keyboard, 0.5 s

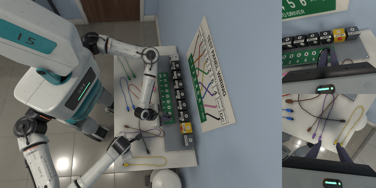R -78 932 28, 0 100 0, 34 0 -94, 65. L 189 979 208, 70 71 5, 7 0 -100, 11. Base. Camera 1069, 1 93 36, 100 -1 0

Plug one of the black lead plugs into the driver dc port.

L> d15 f11 w1 x11
